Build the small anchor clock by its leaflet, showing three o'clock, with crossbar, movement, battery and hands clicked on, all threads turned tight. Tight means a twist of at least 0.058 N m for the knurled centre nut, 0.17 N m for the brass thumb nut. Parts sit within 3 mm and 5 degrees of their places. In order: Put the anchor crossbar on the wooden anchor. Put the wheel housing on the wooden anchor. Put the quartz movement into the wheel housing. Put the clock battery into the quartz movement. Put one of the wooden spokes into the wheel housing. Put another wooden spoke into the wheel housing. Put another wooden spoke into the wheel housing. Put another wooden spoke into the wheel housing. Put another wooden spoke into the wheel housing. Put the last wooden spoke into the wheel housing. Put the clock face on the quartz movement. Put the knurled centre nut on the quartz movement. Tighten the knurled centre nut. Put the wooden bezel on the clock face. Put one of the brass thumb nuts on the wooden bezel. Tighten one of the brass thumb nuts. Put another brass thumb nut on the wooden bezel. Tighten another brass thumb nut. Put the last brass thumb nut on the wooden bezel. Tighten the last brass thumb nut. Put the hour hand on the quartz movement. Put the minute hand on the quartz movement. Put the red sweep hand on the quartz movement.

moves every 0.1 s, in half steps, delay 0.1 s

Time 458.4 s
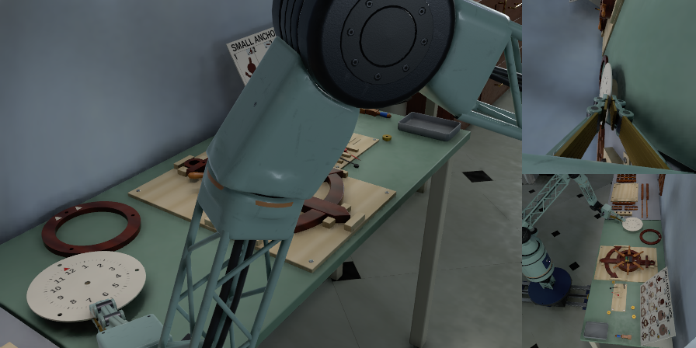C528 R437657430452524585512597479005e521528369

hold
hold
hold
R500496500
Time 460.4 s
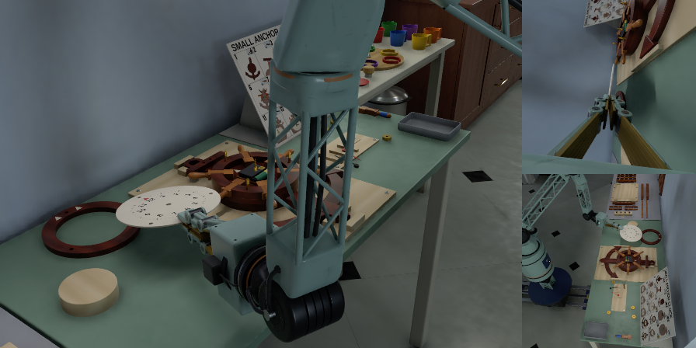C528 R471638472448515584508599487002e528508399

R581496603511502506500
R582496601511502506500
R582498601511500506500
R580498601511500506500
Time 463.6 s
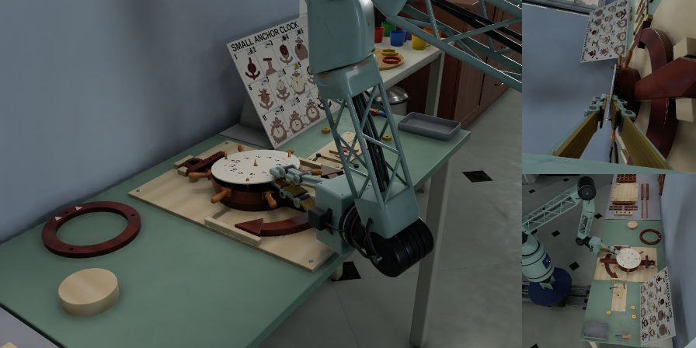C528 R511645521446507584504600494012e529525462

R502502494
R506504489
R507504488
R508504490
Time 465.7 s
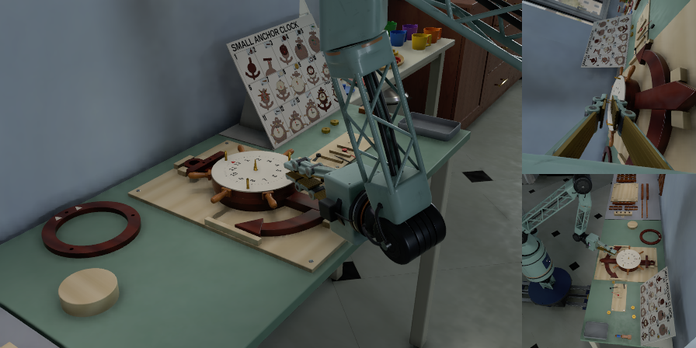C528 R519640520454514588518598494011e534513455

R521498525477530459500
R518498522470530465500
R518498522464528471500
R516500521459526478500
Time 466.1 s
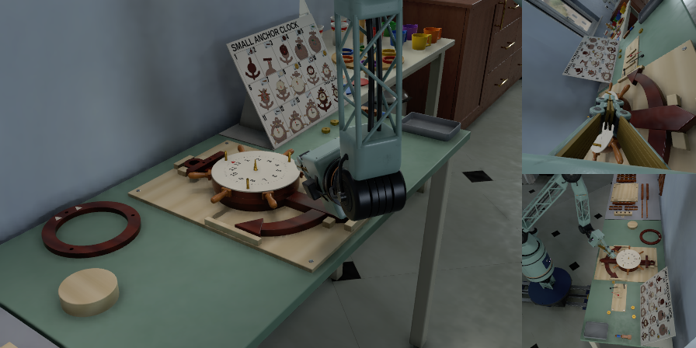C528 R524639527480534592543587477000e546492448

R516498521456522486500
R515498523457516490500
R516498525457512495500
R515500523458506497500
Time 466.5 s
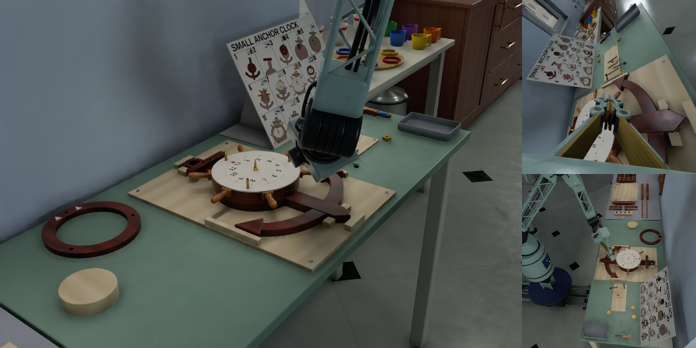C528 R528639532500560580547571447000e562477449

R517500523460500498500
R516500525466494500500
R516500525470492501500
R519500524473492503500
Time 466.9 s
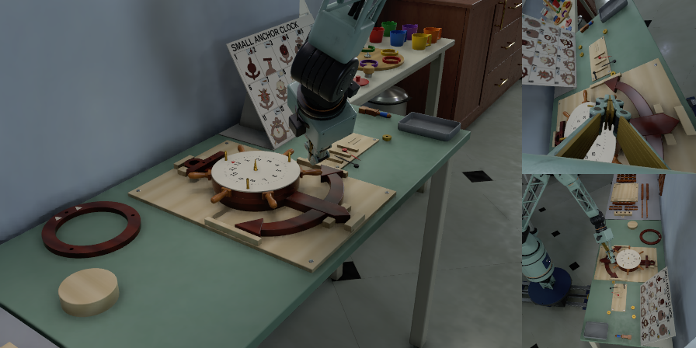C528 R531639537503579561547553429000e576469457

R518498526475490503500
R518500526480490503500
R516500525482488502500
R516502525487488501500
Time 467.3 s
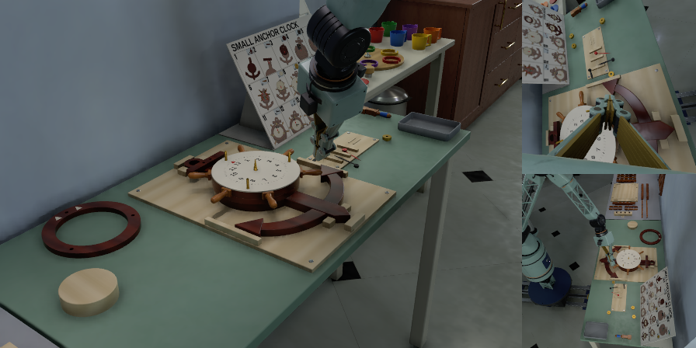C528 R534639542498588547551541425000e587465464

R518500526489488500500
R516500525490488498500
R516500525490488498500
R517500523491488496500
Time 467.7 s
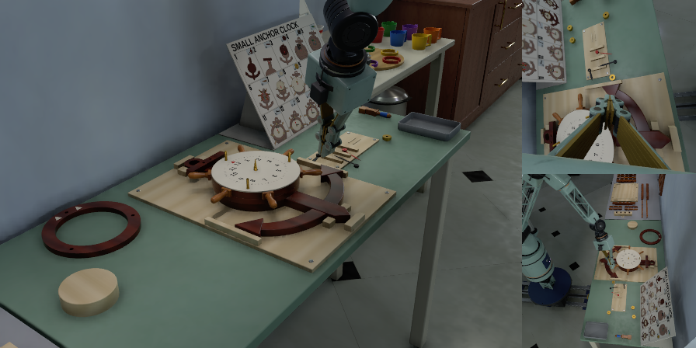C528 R538639548495592538558534426000e593464470

R517502523491488495500
R516502525492490493500
R516502525490490492500
R517504523488490491500
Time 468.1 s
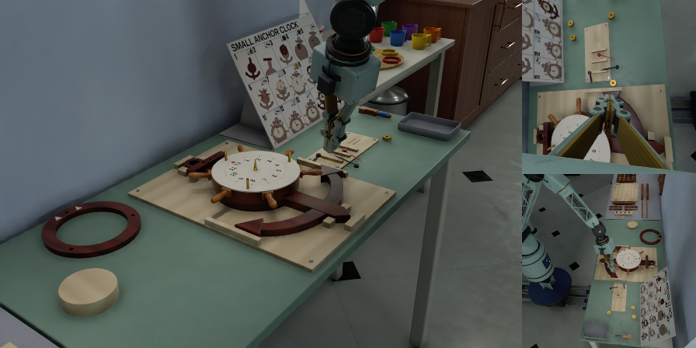C528 R541639553495595531566527429000e596465476

R516504525486488491500
R516506525482488491500
R517508528479488492500
R518516530476486495500
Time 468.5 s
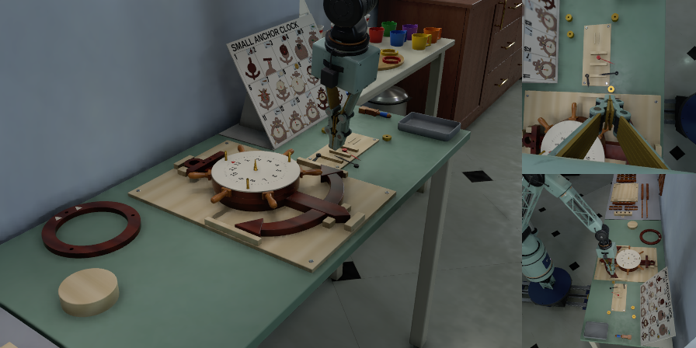C528 R545640559500598520573514433000e597469483

R521524534473486498500
R519536529478490500500
R512546519487494501500
R505540508
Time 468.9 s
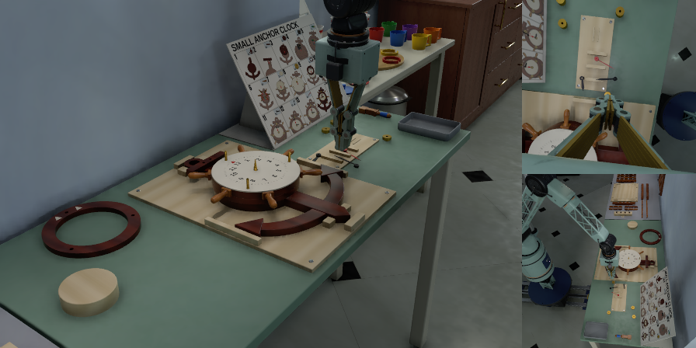C528 R549645565501600502579501439000e598477496

R503526503
R501510498502500501500
hold
hold
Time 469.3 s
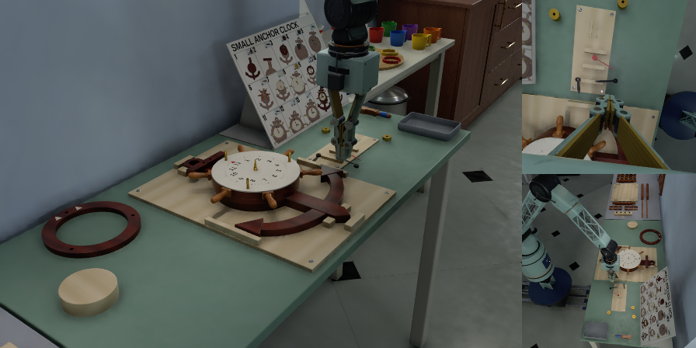C528 R550651566501600500580500440000e597481500

hold
R499512502
R499522502
R500528500
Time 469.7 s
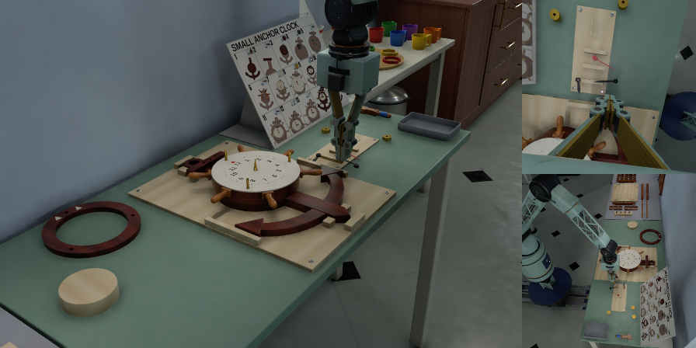C528 R550652566500600500580500440000e597481500

R501526498
R500522500
R500518500
R500514500
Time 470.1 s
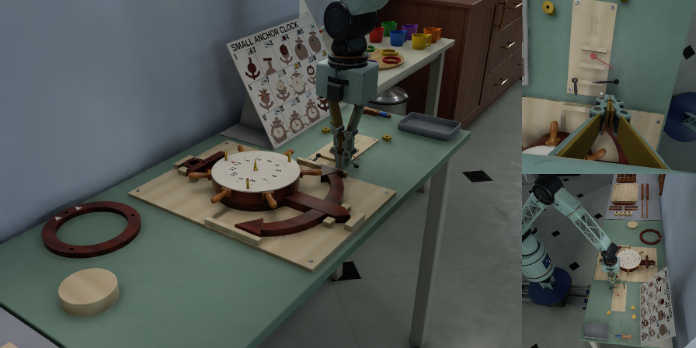C528 R550658566501600500580500440000e595485503

R500512500
R506506496
R512504492
R519504490
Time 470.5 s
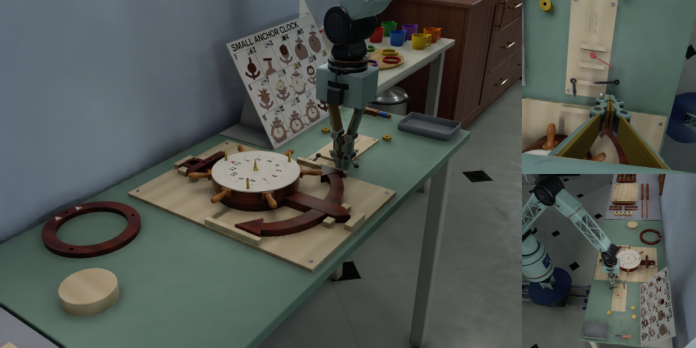C528 R550660566500600500580500440000e595485503

R521504489
R523504489
R522504491
R521504495
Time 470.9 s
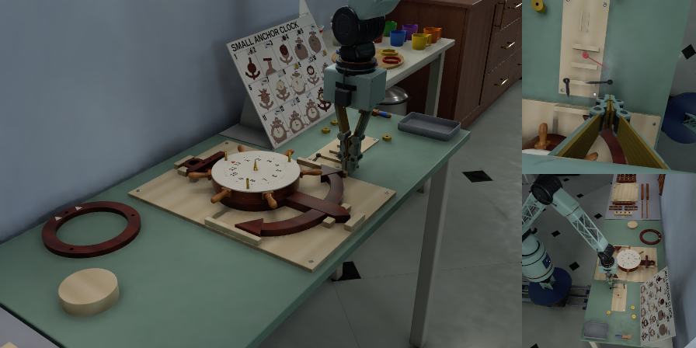C528 R554660564500600501580501440000e597483503

R515500495
hold
hold
R500494500
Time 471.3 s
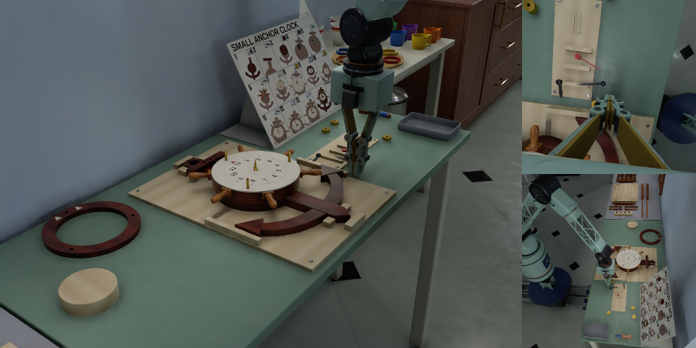C528 R557660563500600501580500440000e598482503

R500488500
R500482500
R500480500500500500533
R500486500
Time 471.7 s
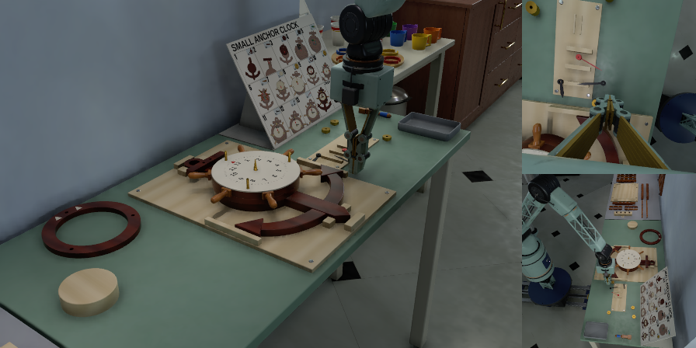C528 R557658563500600500580500440000e599481502

hold
hold
hold
hold
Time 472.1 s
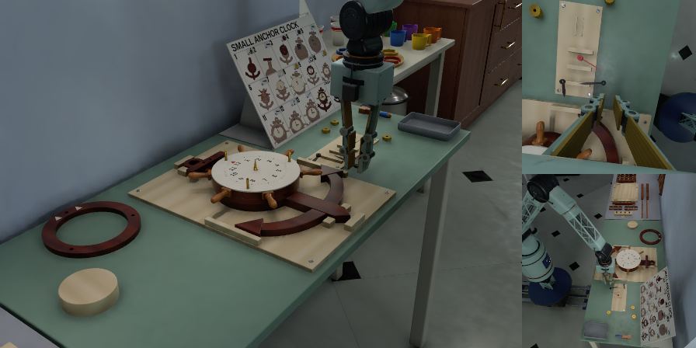C528 R557656563500600501580500440031e600480501

hold
hold
R500488500
R497478501
R490476503508500495500
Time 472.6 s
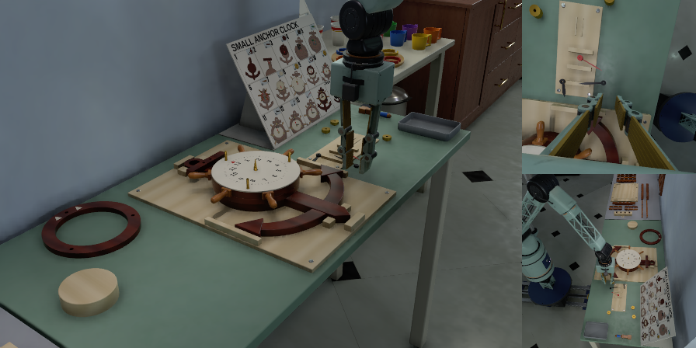C528 R557655563500600500580500440033e600480500

R481484506518500486500
R475486503527500480500
R479488505531500475500
R481488506533500474500
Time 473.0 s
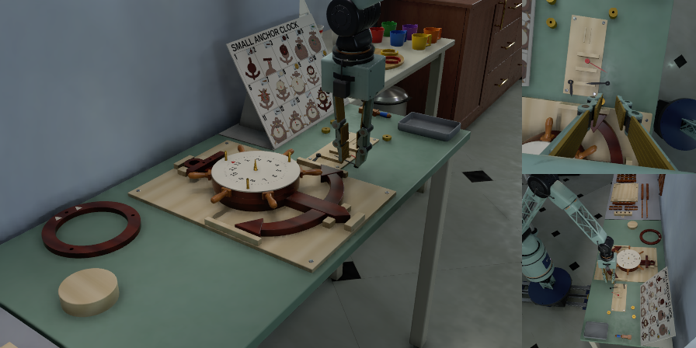C528 R554651564508599511580500440033e595478494

R480490507536500473494
R481490506530500477500
R481492506523500483500
R488494504514500490500
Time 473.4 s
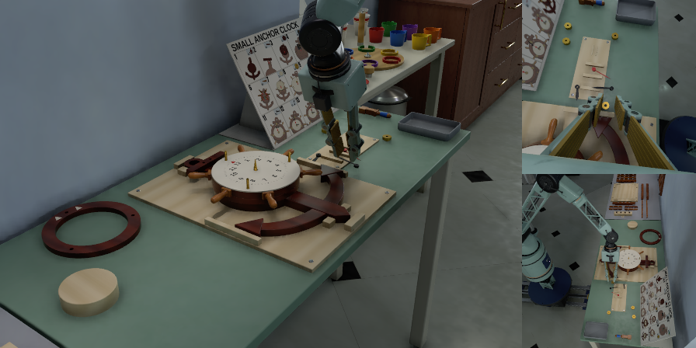C528 R550649565524592532580500440027e583479486

hold
hold
hold
hold
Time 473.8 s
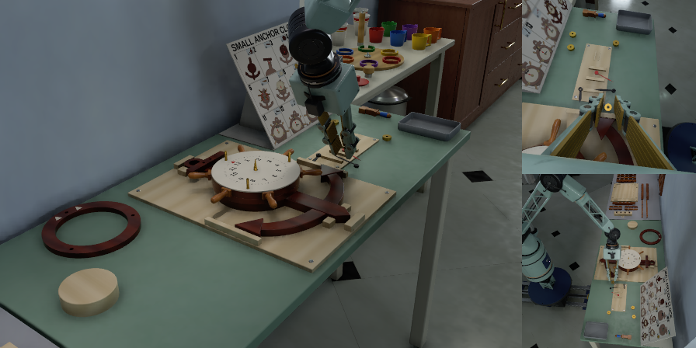C528 R549648565528588537580500440027e579481484

hold
R502512501
R503524499
R502534501
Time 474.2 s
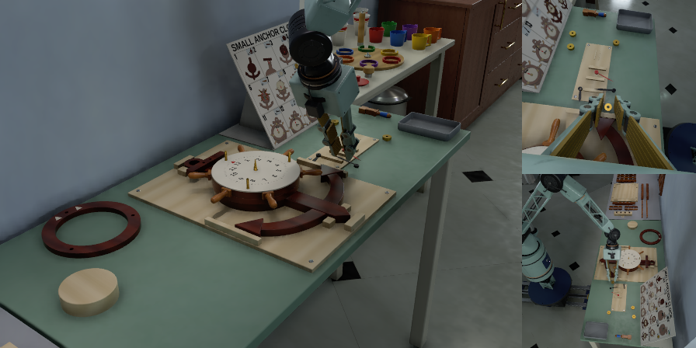C528 R549650565528588538580500440027e579481484

R503534499
R502532501
R500524500
R500518500
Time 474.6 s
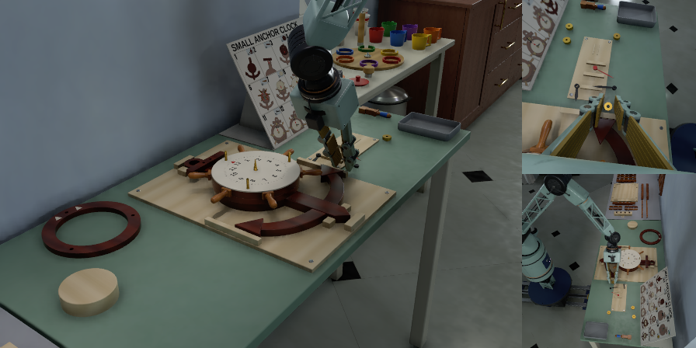C528 R549657565528588538580500440027e576485487

R500514500
R500508500
hold
hold
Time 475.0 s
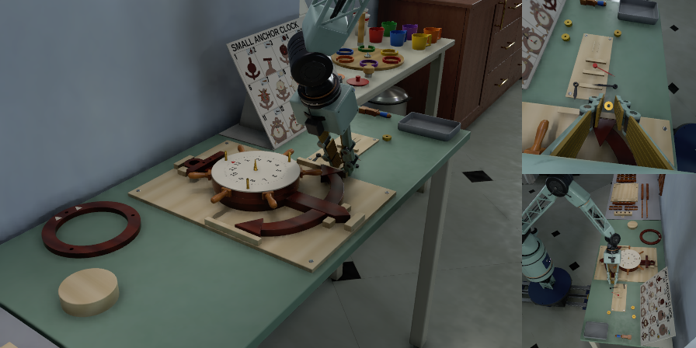C528 R549659565528588538580500440027e575487488

R501500498500500500473
hold
R500500500
hold
hold
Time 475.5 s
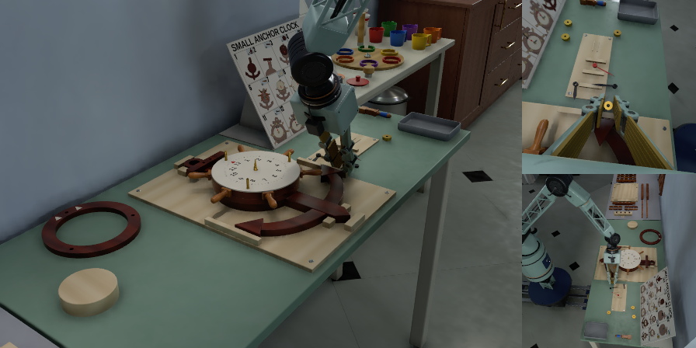C528 R549659565528588538580500440021e575487488

hold
R508494496
R516488491
R523490489
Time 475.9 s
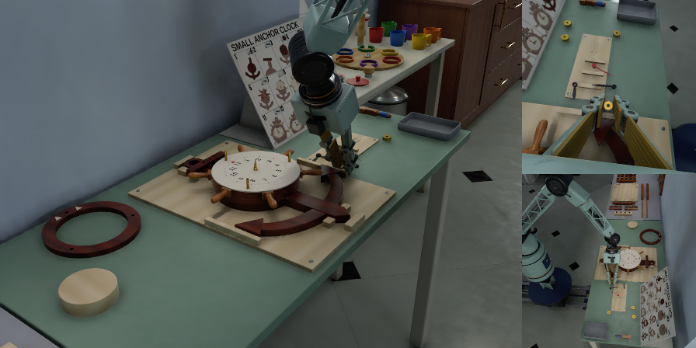C528 R550658565528588538580500440020e575487488

R525496490
R522502491
R517502494
R510506495499500497500
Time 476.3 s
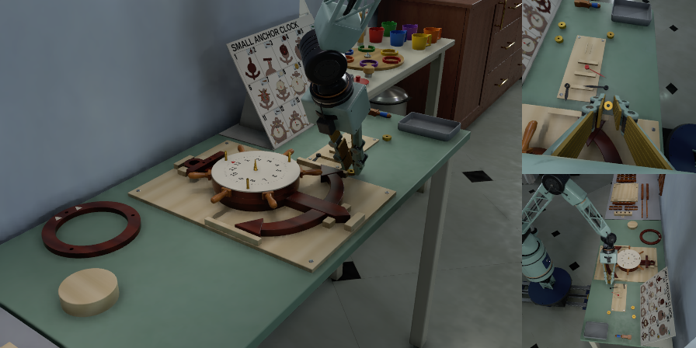C528 R555658563527588538580501440020e578484487

R505510498
hold
R502502501
hold
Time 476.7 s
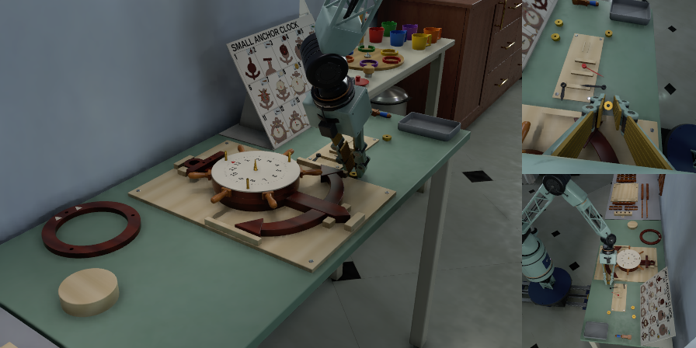C528 R556659562529588537580500440020e578484487

hold
R500500500500500500513
hold
hold
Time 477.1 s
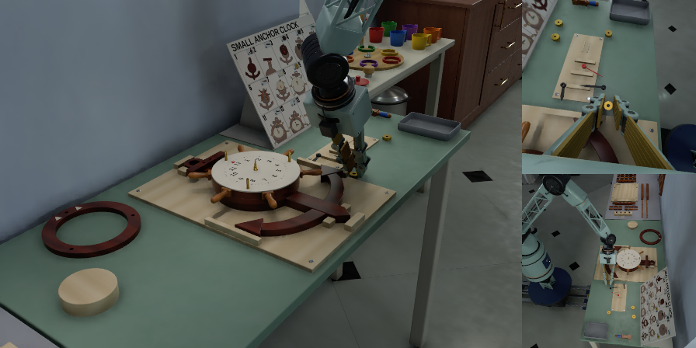C528 R556659562528588538580500440021e578484488

hold
hold
hold
R500490500
R500480500499500502500
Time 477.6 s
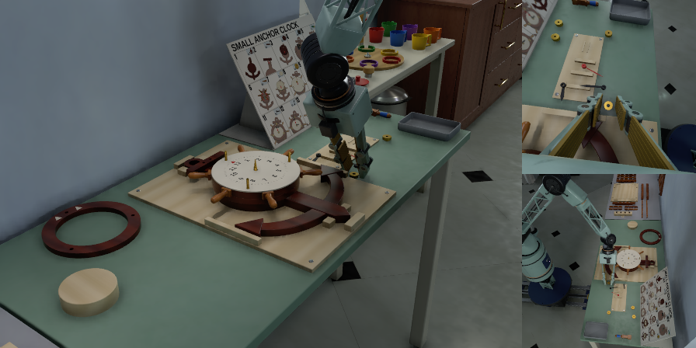C528 R556659562528588538580500440034e578484487

R501476498490502509500
R501480498478502518500
R500482500471500521500
R500484500470500523500
